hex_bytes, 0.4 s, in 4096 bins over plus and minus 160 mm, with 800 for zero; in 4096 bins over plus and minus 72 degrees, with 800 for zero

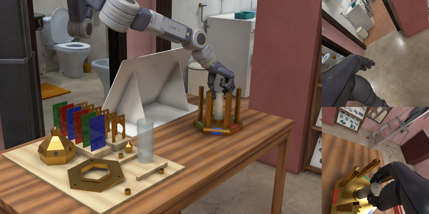R 214 429 1366, 0 100 0, 94 0 33, 23, tips 15 27 124, 24 65 125, 6 65 125, -10 43 56, -22 42 51. L -223 222 2055, 0 100 0, -45 0 -89, 96, tips 15 12 123, 21 -106 124, 4 -106 125, -13 -107 122, -28 -104 102. Base. Camera 553, 0 33 94, 100 -1 0

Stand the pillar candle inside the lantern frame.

800800800800800800A897FD77E80E80485680B80186280E800800800800800800800800800800800800000800800800800800800800800800800800800800800800800800800
